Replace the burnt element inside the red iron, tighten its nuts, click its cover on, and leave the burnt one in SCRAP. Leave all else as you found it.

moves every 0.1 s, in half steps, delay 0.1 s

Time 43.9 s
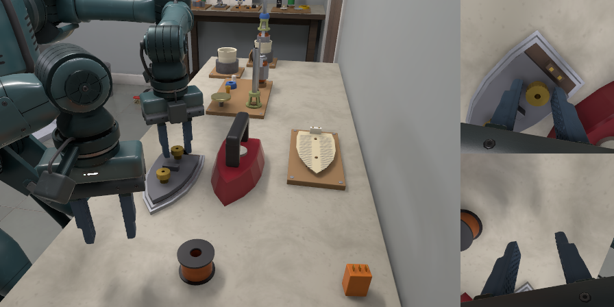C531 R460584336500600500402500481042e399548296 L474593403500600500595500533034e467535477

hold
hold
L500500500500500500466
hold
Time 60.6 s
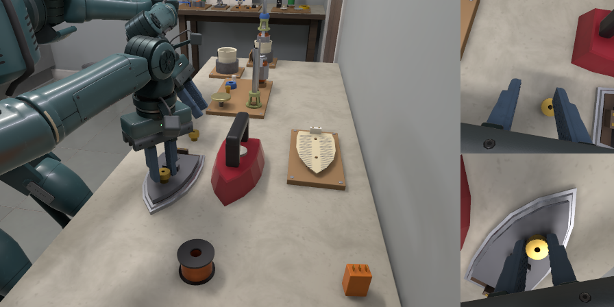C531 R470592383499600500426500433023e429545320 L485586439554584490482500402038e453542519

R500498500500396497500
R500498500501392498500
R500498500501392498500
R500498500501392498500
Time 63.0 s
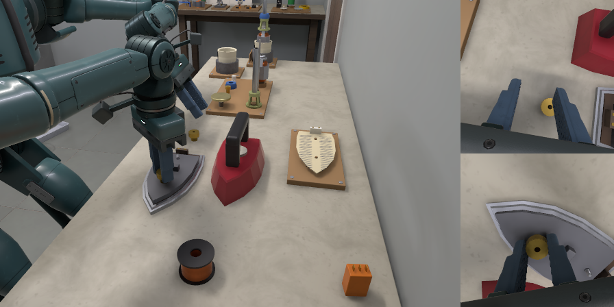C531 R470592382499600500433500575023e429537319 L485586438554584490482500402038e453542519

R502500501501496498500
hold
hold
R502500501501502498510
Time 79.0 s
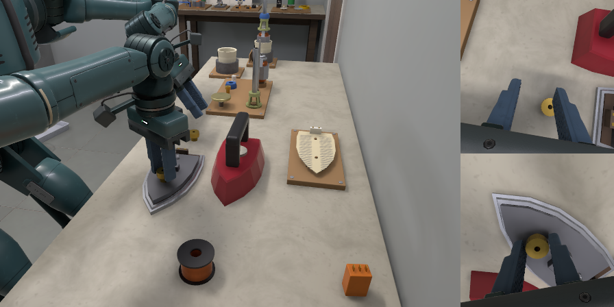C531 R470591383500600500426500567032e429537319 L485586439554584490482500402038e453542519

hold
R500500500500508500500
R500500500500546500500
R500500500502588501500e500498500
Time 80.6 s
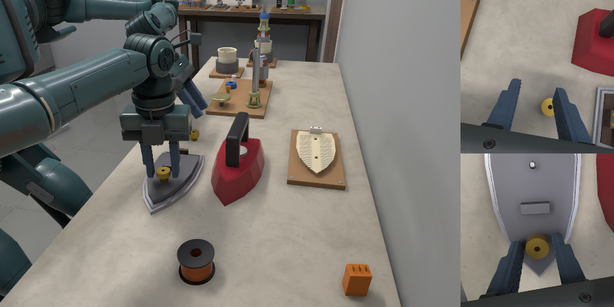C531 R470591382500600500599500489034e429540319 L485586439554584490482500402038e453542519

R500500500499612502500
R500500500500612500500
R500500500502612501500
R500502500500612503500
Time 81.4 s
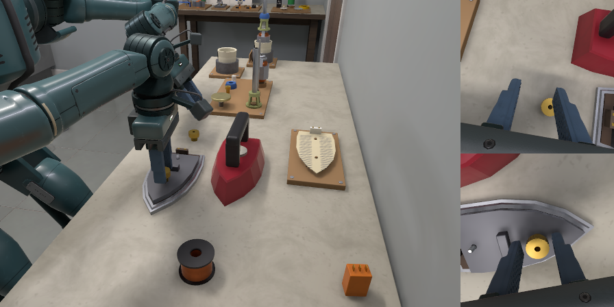C531 R470591382500600500480500402034e429543319 L485586439554584490482500402038e453542519

R500500500500612503500
R500500500500612500500
R500502500500612500500
R500500500499612502500
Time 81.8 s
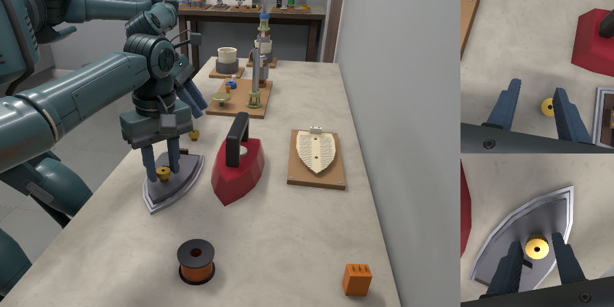C531 R470591383500600500414500449034e429545320 L485586438554584490482500402038e453542519

R500500500500612503500
R500500500502604501500
R500500500500566500500
R500500500499526502500
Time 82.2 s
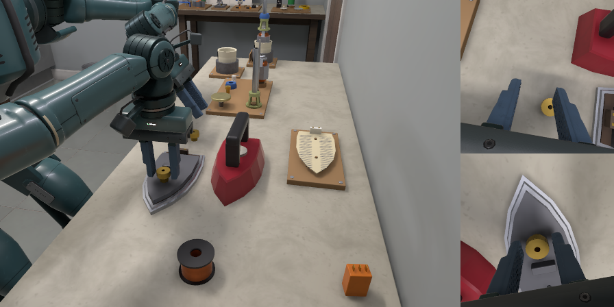C531 R470591382500600501403500523034e428548320 L485586438554584490482500402038e453542519

hold
hold
R500500500500498500466
hold
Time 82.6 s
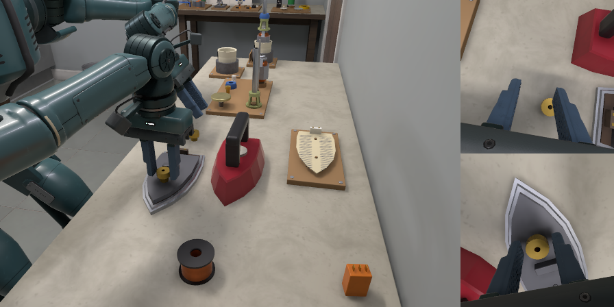C531 R470591382499600500404499528034e428548320 L485586438554584490482500402038e453542519

hold
hold
R500500500500498500500
R500498500501484498500
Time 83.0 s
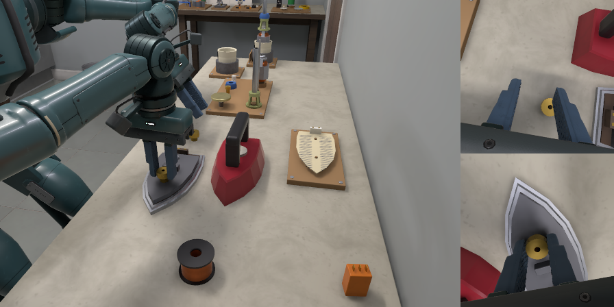C531 R470591383499600500404499527023e428548320 L485586438554584490482500402038e453542519

R500498500501464498500
R500498500498432499500
R500498500498406499500
R500498500501394498500
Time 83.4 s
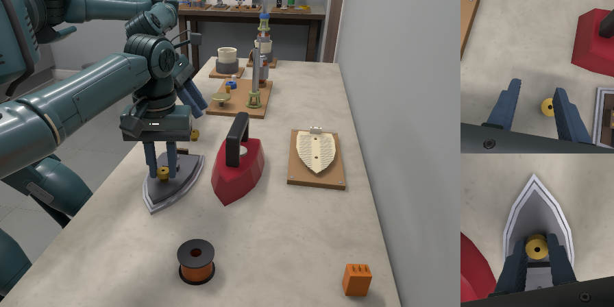C531 R470591382500600500400500491023e428547320 L485586439554584490482500402038e453542519

R500498500501392498500
R500498500500390497500
R500498500500390497500
R500498500501390498500
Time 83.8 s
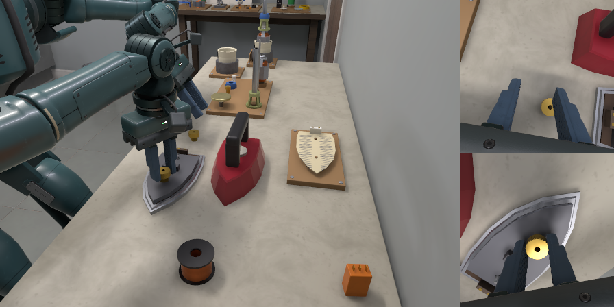C531 R470591382499600500438499422023e429545320 L485586439554584490482500402038e453542519

R500498500501390498500
R500498500501390498500
R500498500501390498500
R500498500501392498500
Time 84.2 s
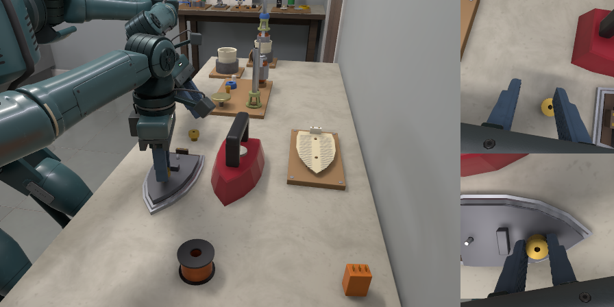C531 R470591382499600499514499401023e429543320 L485586438554584490482500402038e453542519

R500498500501392498500
R500498500501390498500
R500498500501390498500
R500498500501390498500
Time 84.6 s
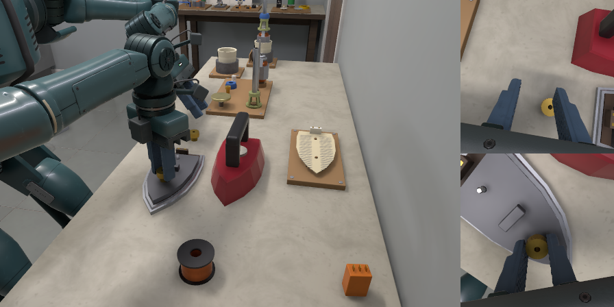C531 R470591382500600499581500442023e429541319 L485586438554584490482500402038e453542519

R500498500501390498500
R500498500500390500500
R500498500498390499500
R500498500500390497500
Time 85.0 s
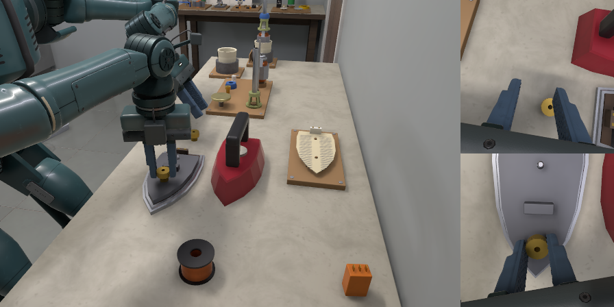C531 R470591382500600500598500519023e429540319 L485586438554584490482500402038e453542519

R500498500501390498500
R500498500501390498500
R500498500501390498500
R500498500500390497500e500486497
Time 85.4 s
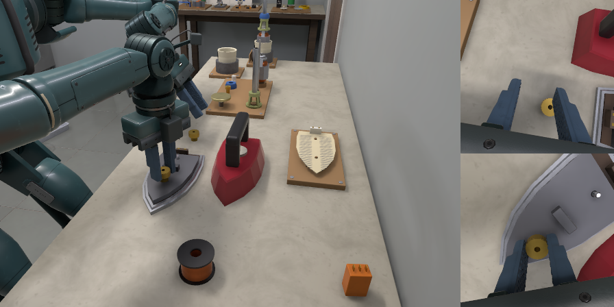C531 R470591382500600500554500584023e429539319 L485586439554584490482500402038e453542519

R500498500500392497500
R500498500501392498500
R500498500501390498500
R500500500501390498500
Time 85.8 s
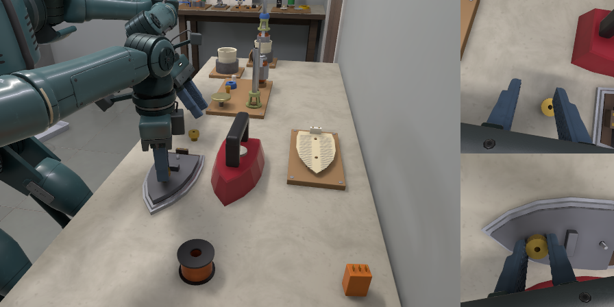C531 R470591382500600500477500597023e429537319 L485586439554584490482500402038e453542519

R500500500501398498500
R500500500501434498500
hold
R500500500500496500500
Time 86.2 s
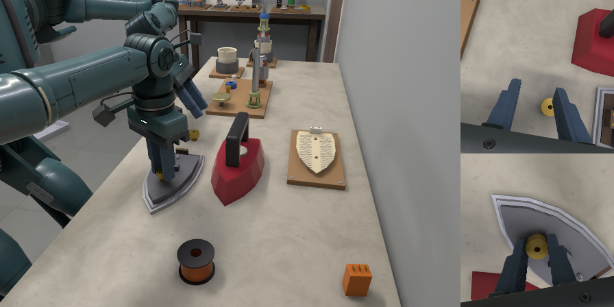C531 R470591382500600500426500568023e429536318 L485586439554584490482500402038e453542519

hold
R500500500500500500511
hold
hold
hold
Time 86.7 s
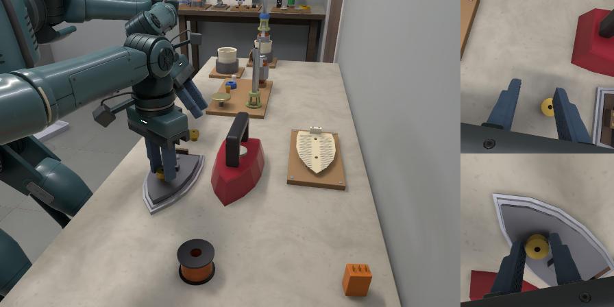C531 R470591382500600500426500567034e429536318 L485586438554584490482500402038e453542519

R500500500500508500500
R500500500500546500500
R500500500502588501500
R500500500500608503500
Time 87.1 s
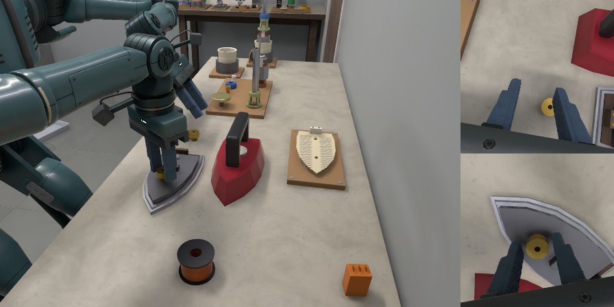C531 R470591382500600500436500577034e429536318 L485586439554584490482500402038e453542519

R500500500500612503500
R500500503500612500500
R500500500500612500500
R500500500500612503500
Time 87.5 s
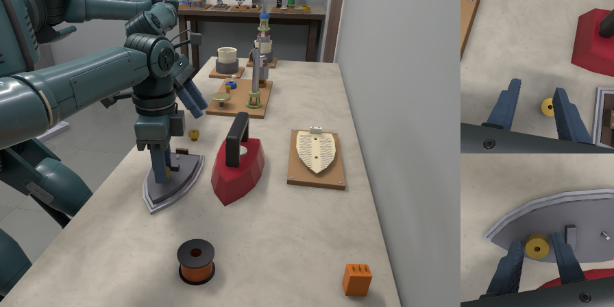C531 R470591382500600500512500599034e429538319 L485586439554584490482500402038e453542519

R500500500500612503500
R500500500500612500500
R500500500500614500500e500500500
R500500500500614500500
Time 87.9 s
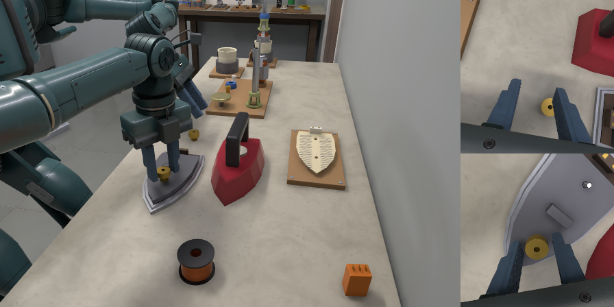C531 R470591383500600500581500558034e429539319 L485586439554584490482500402038e453542519

R500500500500612503500
R498500499500612503500
R500500500500612500500
R500500500500612500500
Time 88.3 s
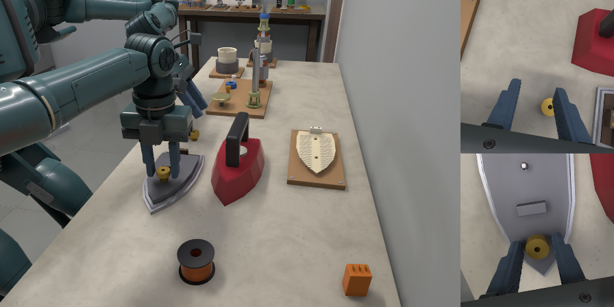C531 R470591382500600500598500479034e429540319 L485586439554584490482500402038e453542519

R500500500500612503500
R500500500500612503500
R500500500500612500500
R500500500500612500500
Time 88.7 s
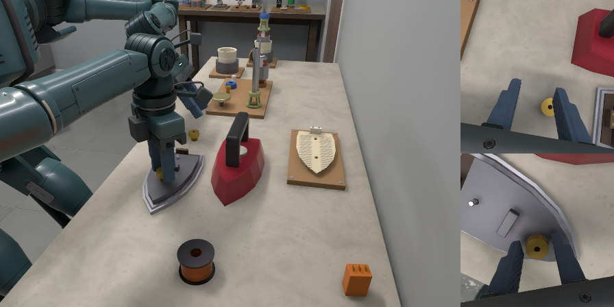C531 R470591383499600500550500414034e429542319 L485586438554584490482500402038e453542519

R500500500499612502500
R500500500499614502500
R500500500499614502500
R500500500502612501500e498502499
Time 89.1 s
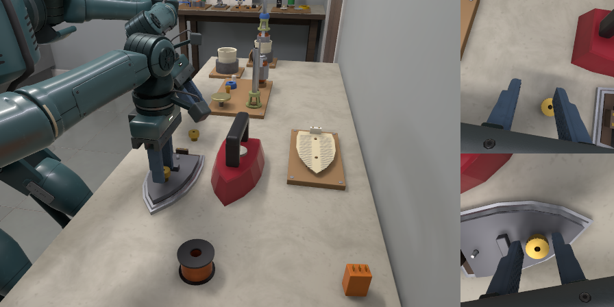C531 R470591383500600500470500405034e429544320 L485586439554584490482500402038e453542519

R500500500502612501500
R500500500499612502500
R500502500499612502500
R500500500500612500500
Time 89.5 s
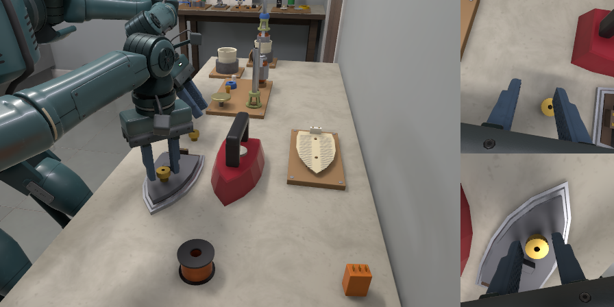C531 R470591383500600500409500458034e429545320 L485586438554584490482500402038e453542519

R498500499500604500500
R500500500500566503500
R500500500502524501500
R500500500500504500500
